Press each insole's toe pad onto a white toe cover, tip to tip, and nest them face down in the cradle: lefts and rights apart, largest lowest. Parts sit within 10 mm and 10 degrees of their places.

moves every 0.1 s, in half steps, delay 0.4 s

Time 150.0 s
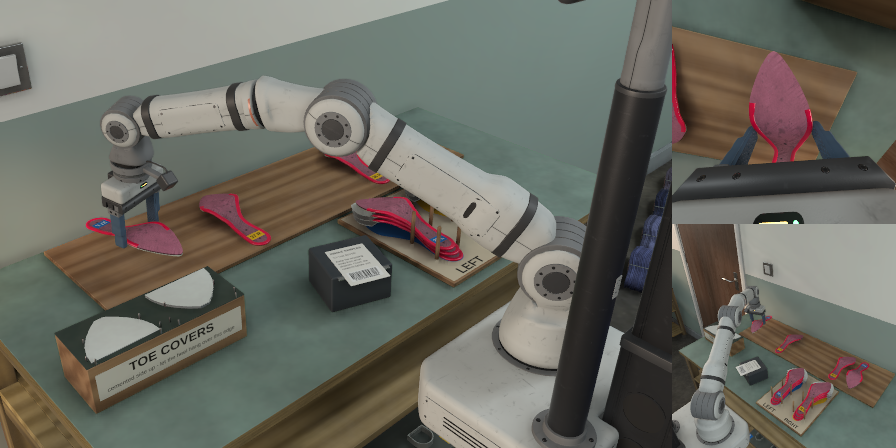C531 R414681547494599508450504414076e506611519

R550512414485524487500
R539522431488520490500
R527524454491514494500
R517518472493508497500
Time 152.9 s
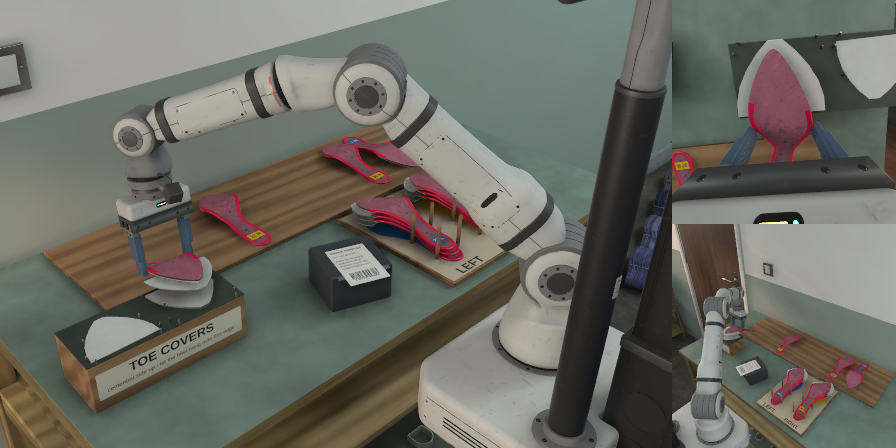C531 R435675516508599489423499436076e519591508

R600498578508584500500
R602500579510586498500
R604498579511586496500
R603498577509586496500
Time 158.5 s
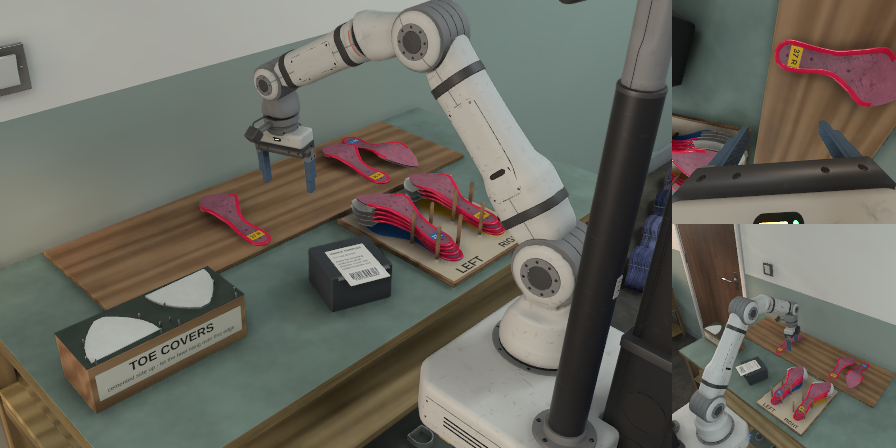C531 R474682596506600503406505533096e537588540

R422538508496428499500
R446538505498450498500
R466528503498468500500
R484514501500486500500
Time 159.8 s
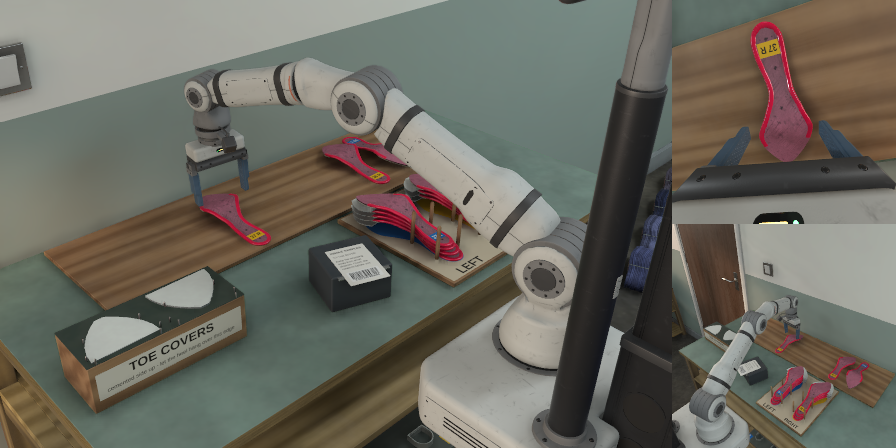C531 R445691599506600501417505444096e517615547

R500510500
hold
hold
R500500500500500500482
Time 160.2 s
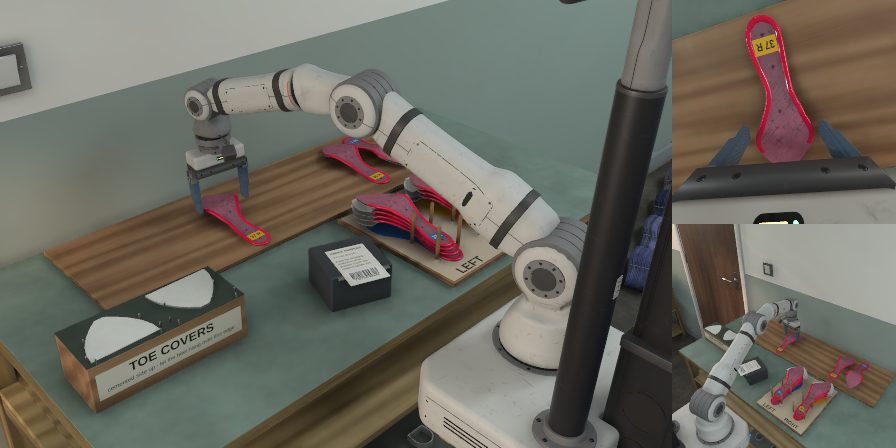C531 R444696599506600501417505444096e516617547

hold
hold
hold
hold
hold
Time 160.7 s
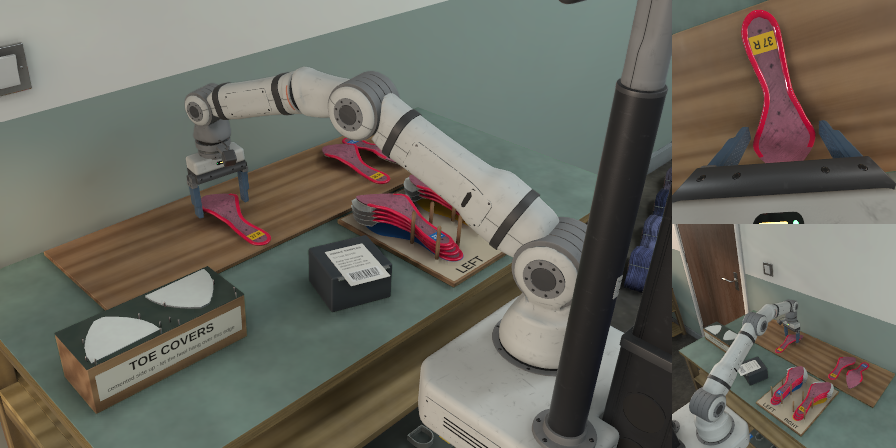C531 R444698599506600501417505444094e516618548

hold
hold
hold
hold
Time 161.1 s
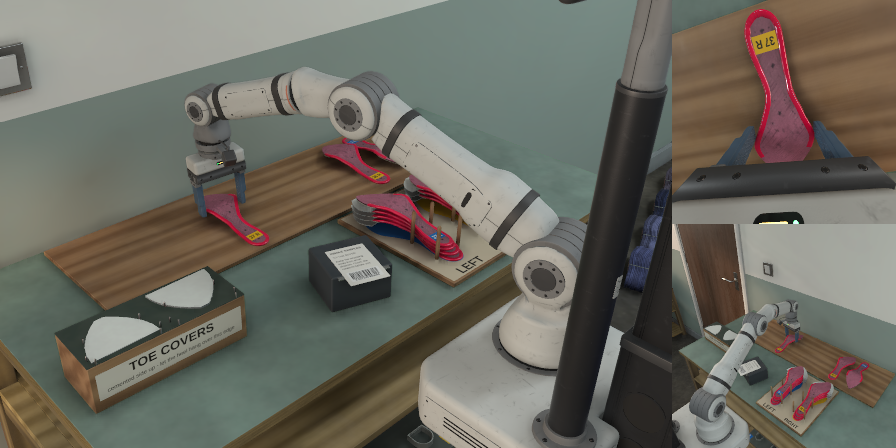C531 R444698599506600501417505444080e516618548

R500486492500492502500
R498466482500482502500
R495434466503462504500
R490416453503444504500
R489412437503426505500
R486426423501414506500
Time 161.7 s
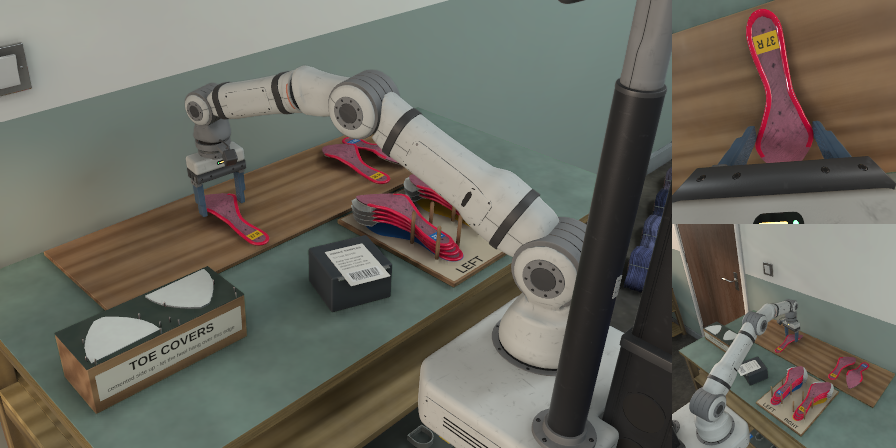C531 R444695598505600502420505440079e517615546

R485454415500406508500
R484478413498404509500
R487494415498402509500
R484498413497402507500
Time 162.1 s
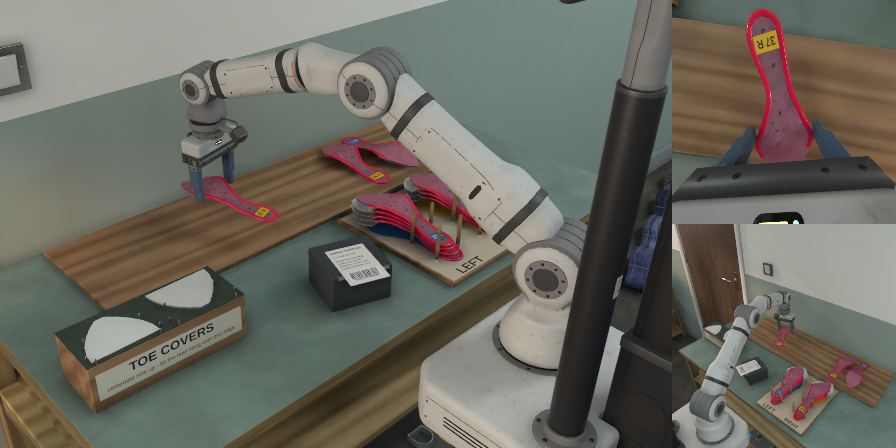C531 R442679586499600504457504410079e521601537

R486498413495402505500
R486500413493404506500
R488500413493404506500
R490500412493402504500
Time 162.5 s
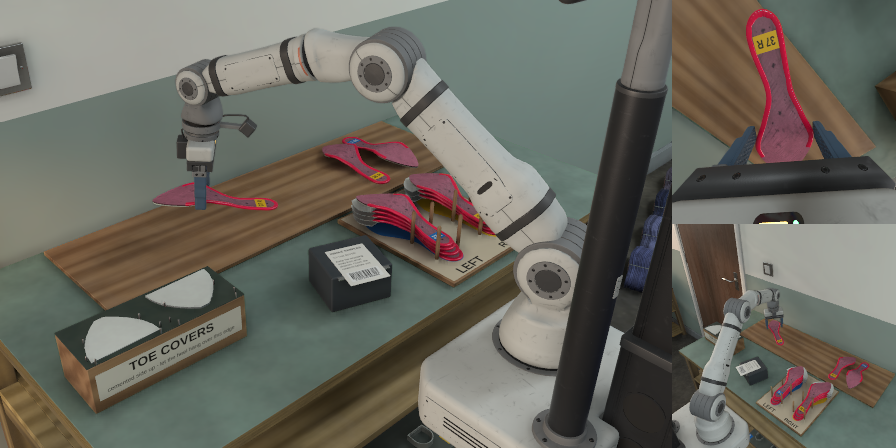C531 R439676568492600500524502403079e524593529

R490498410492402502500
R491500414490402500500
R491498414489402498500
R493500414491402498500
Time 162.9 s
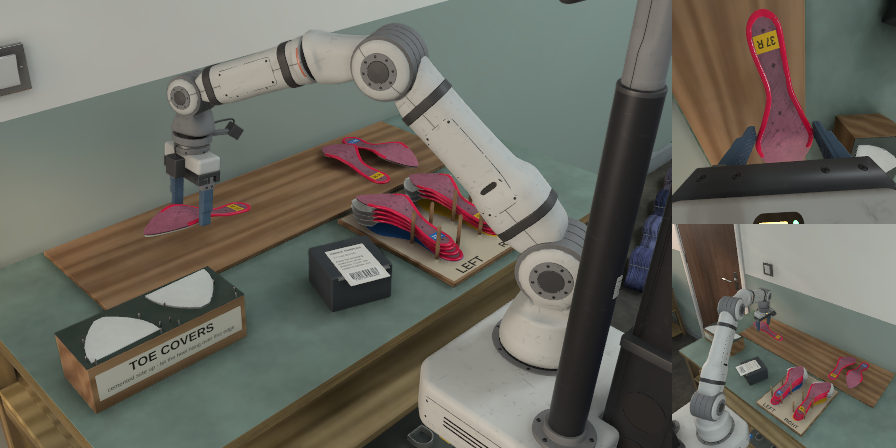C531 R436676550492599489580500440079e524591523

R493500416493404495500
R494498420493406495500
R496500429493416495500
R496504442495430495500
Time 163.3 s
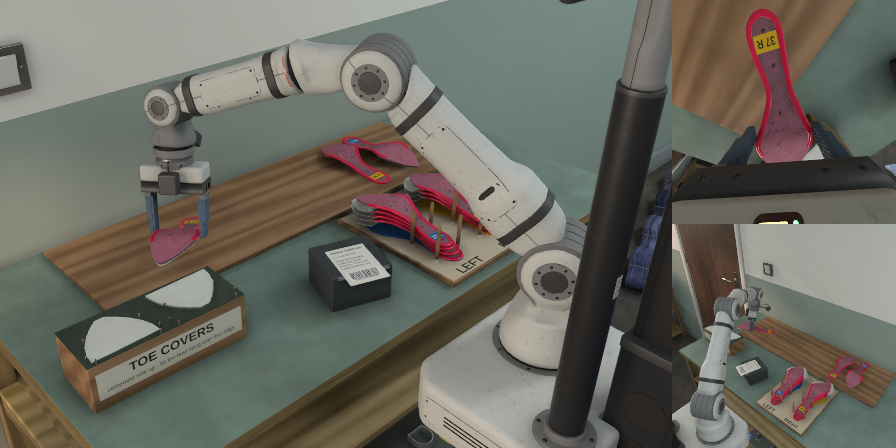C531 R435676535502598481600497496079e520593520

R498510460497452496500
R497514476500470498500
R500512490
R500504498500496500500
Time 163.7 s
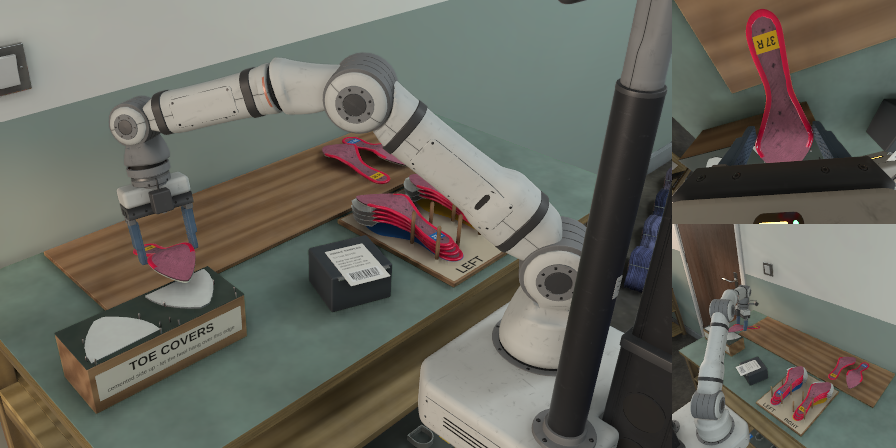C531 R434676518519597483580495560079e512600511

R500500500
hold
hold
R502508500
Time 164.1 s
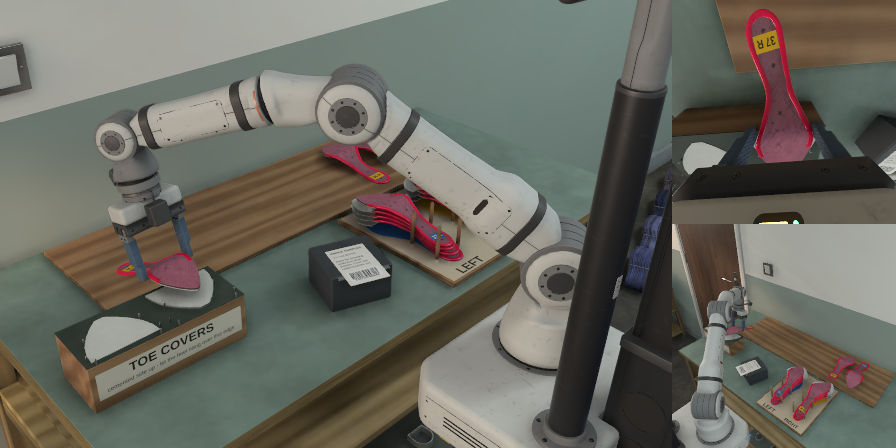C531 R433679515522597485571495570079e510601509

R502518502498500498500
R502526502
R500528502
R502518500
hold
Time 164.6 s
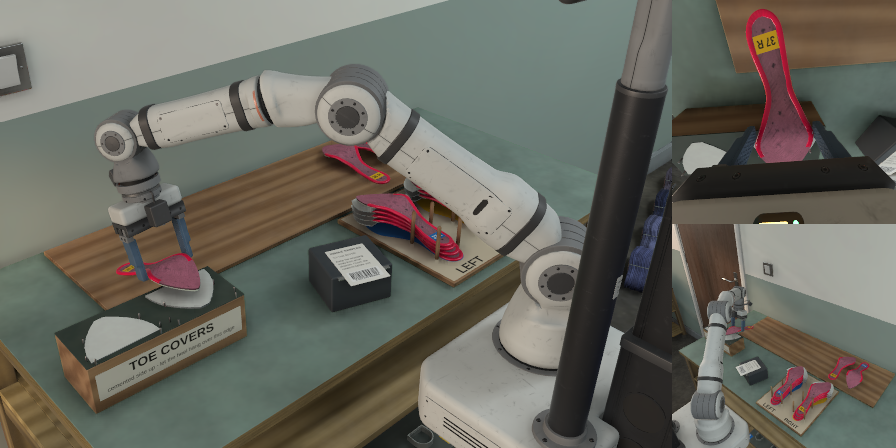C531 R433680515522597485571495570079e510602510

hold
hold
hold
R500474500
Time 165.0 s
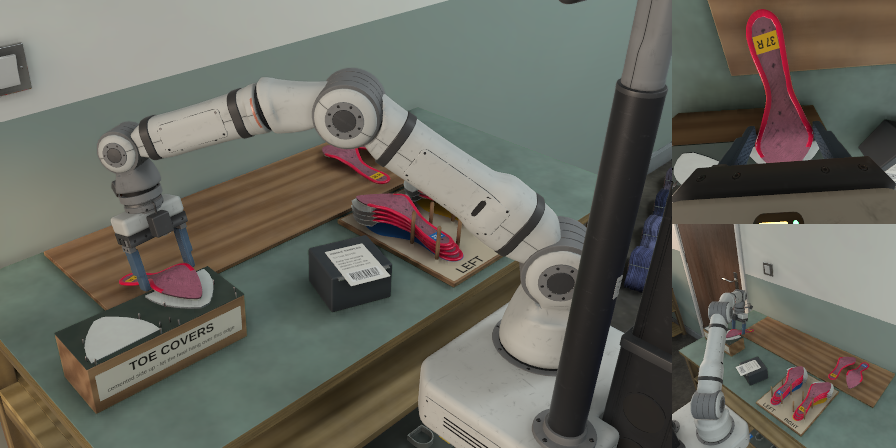C531 R433684515522596484571495570079e509603510

R500454500
R500458500
hold
R500498500
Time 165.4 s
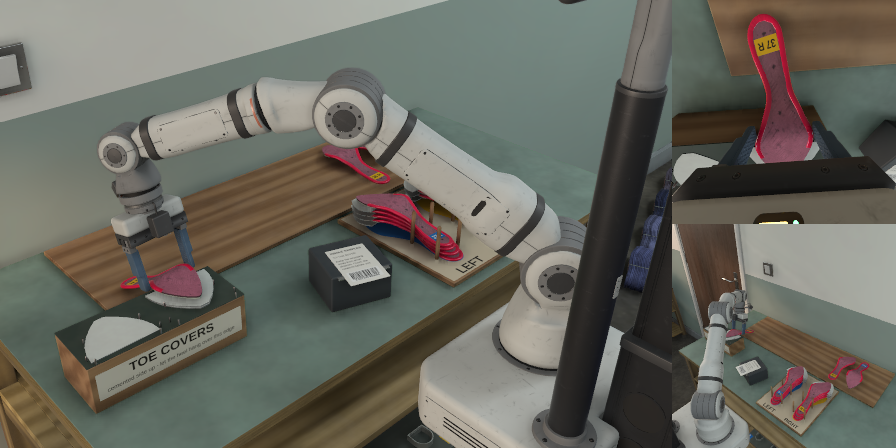C531 R433683515522596484571495570079e510603510

hold
hold
hold
R509486506500508500500
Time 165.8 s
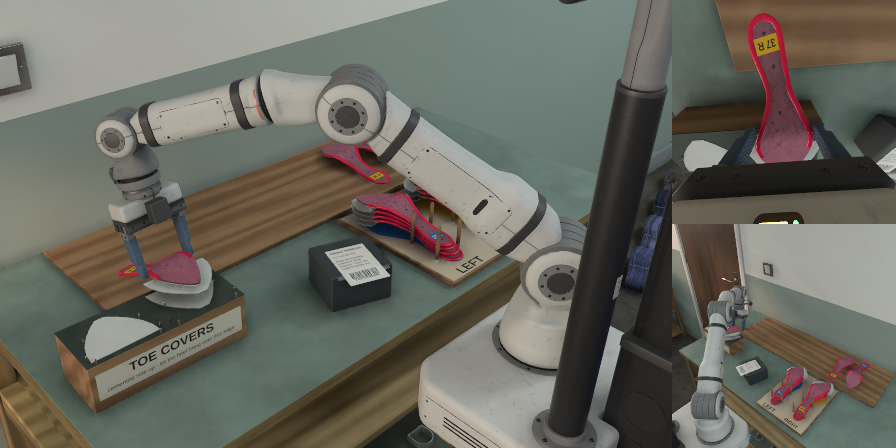C531 R433678515522596484571495570079e510601510

R521472514502516502500
R541458530503530504500
R560458545503544504500
R580470561503560504500
R594486573505572503500
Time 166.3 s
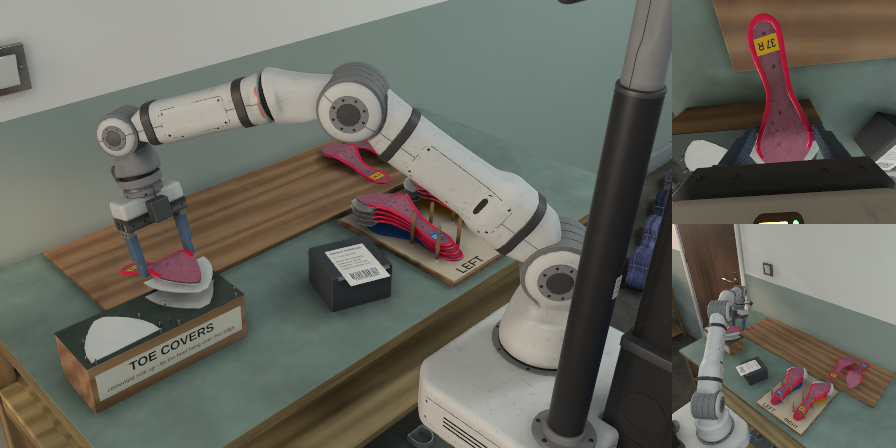C531 R435675516521596484575495566079e513599510

R602498579507578503500
R605500583506580501500
R607500582508580500500
R607498584508580498500
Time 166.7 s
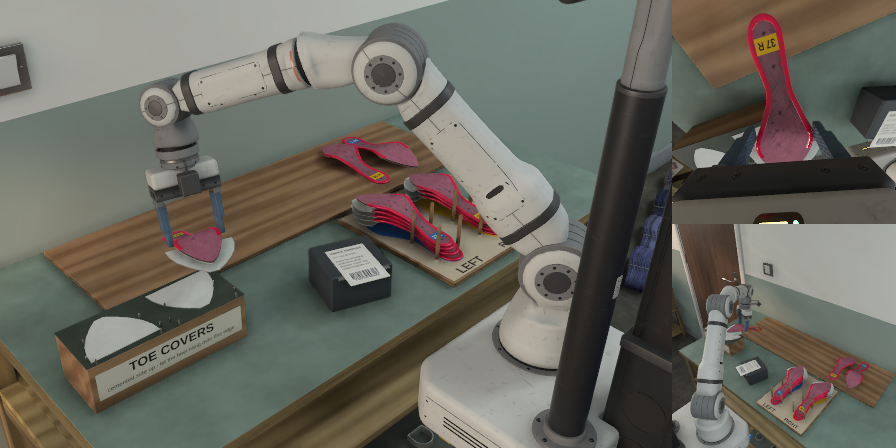C531 R447669526513597480592496539079e524588513

R607498582508580498500
R605500585505580497500
R605500585507578496500
R607500586507578494500
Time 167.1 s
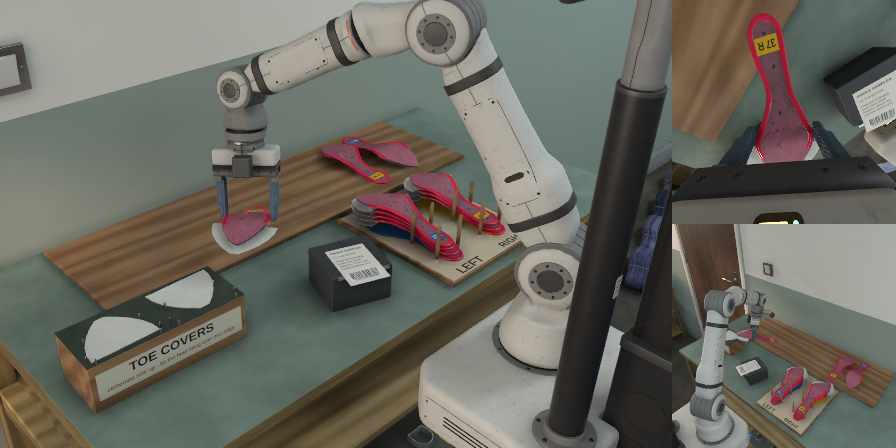C531 R471669545499598482597496476079e548572517

R609498584507580494500
R609498586505580493500
R609500586505580493500
R609500586505580493500
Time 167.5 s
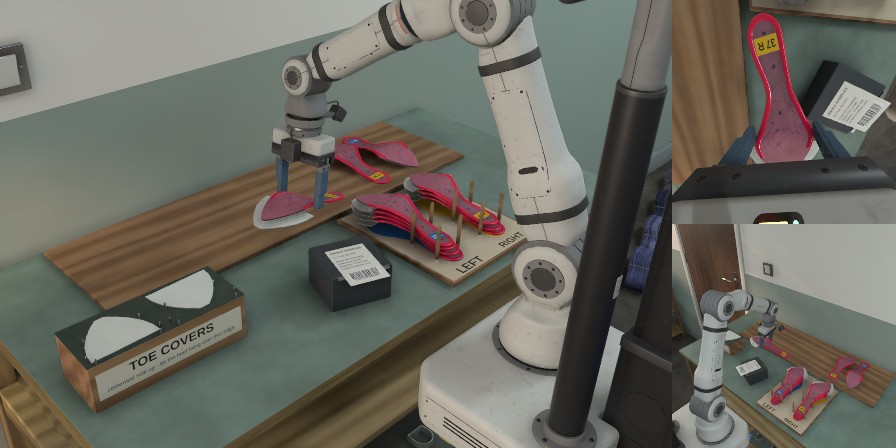C531 R490669560493599488574497433079e559568518

R609500586502580491500
R609498586500578492500
R609500586500578492500
R611500583500580492500
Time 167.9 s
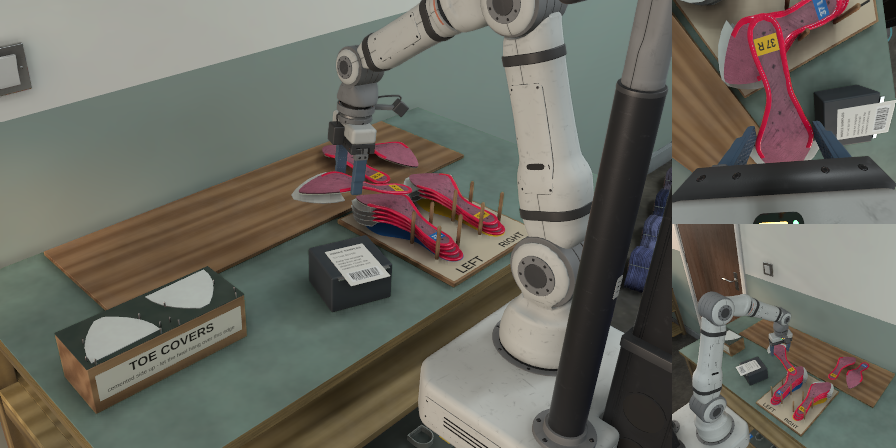C531 R515670579492600496519497402079e572565519

R611498583498580490500
R607500582496576493500
R592510573496566493500
R575520558499554494500
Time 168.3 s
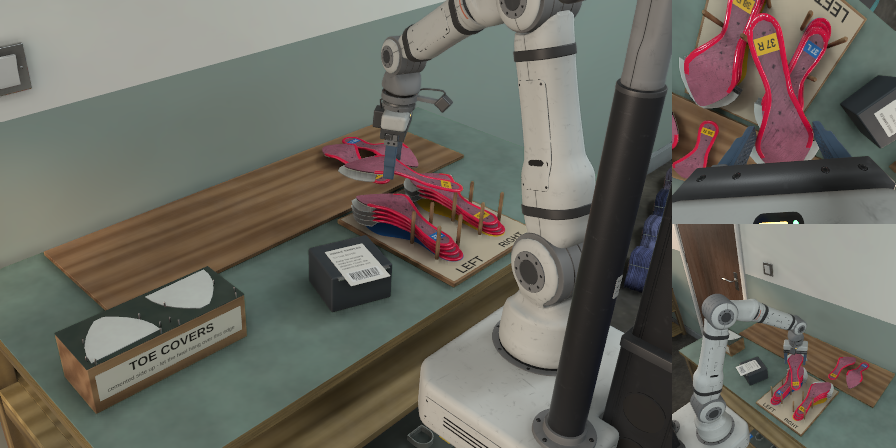C531 R538670595496600499464498407079e577565523

R551524541499538496500
R532522526500524498500
R515512513500512498500
hold
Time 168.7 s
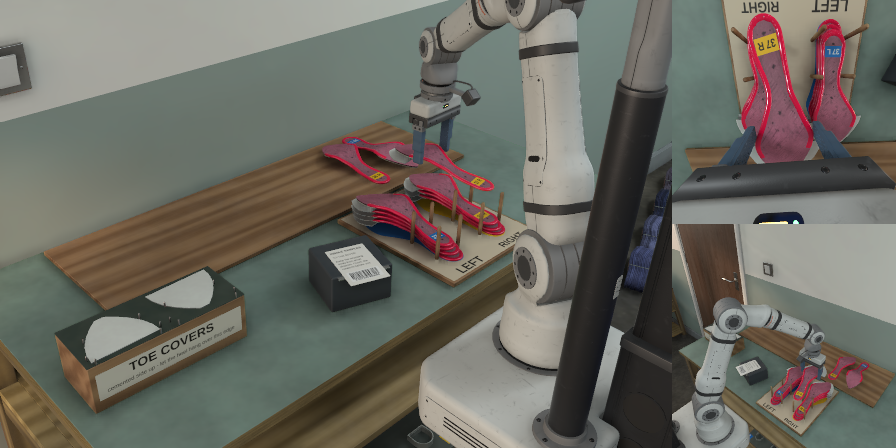C531 R555671608499600498428498431079e580567530

R500500500
hold
R500500500
R498508502502498500500
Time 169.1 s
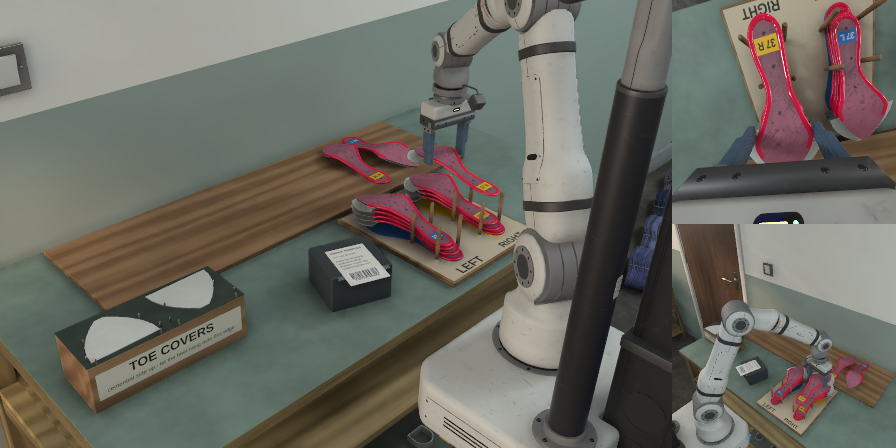C531 R561674613500600497418499443079e581569536

R499518504
R499540504
R498558502
R500562500
R500550500
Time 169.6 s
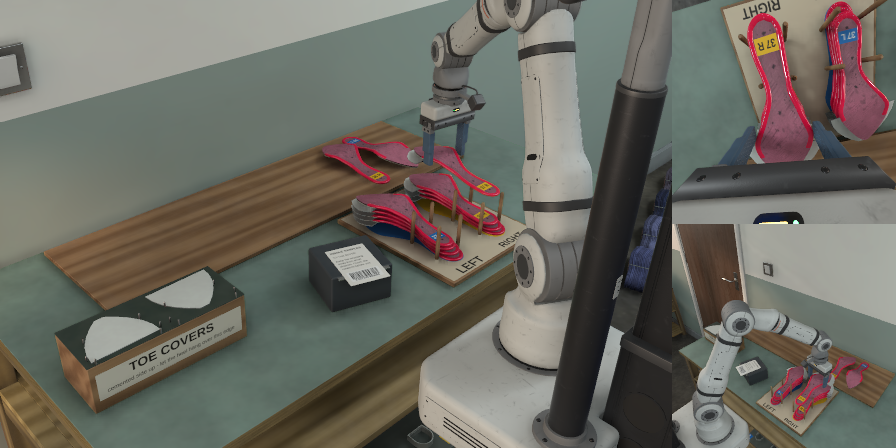C531 R561676613501600498418499443079e580570537

R502532500
R500516500500500500513
hold
hold
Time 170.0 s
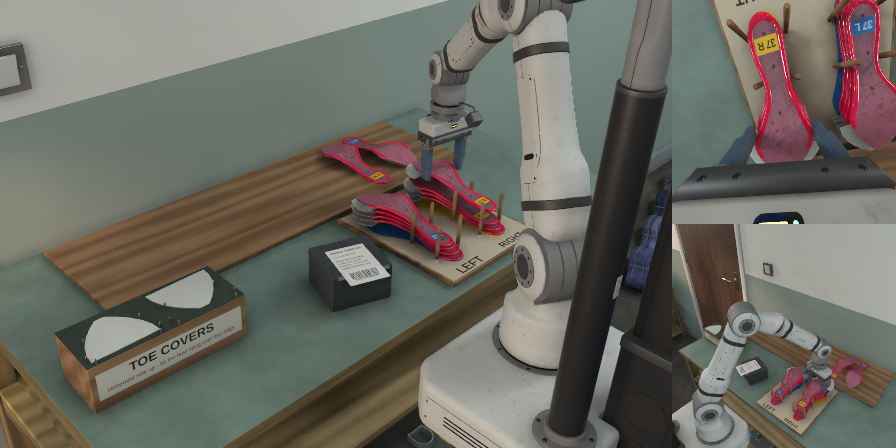C531 R561686614501600498418499443079e579573543

hold
hold
hold
hold
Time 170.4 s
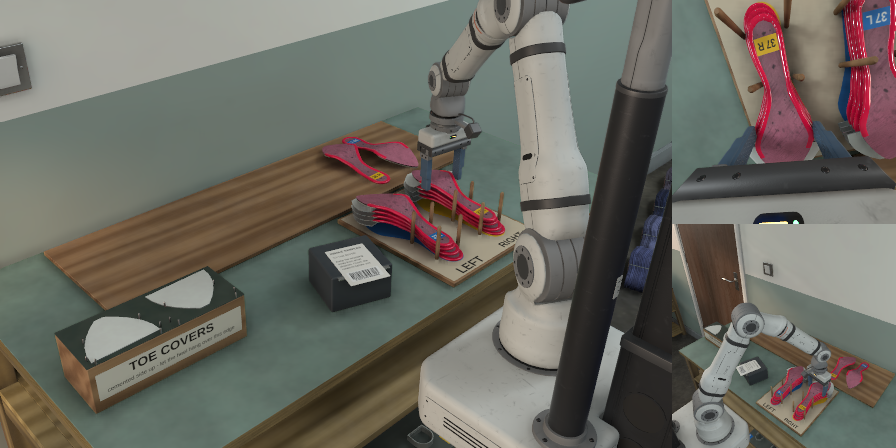C531 R561690614501600498418499443086e579573544

hold
R500486500
R496474503
R486472513502500502500
R473482528502500502503
R451492549502500502500
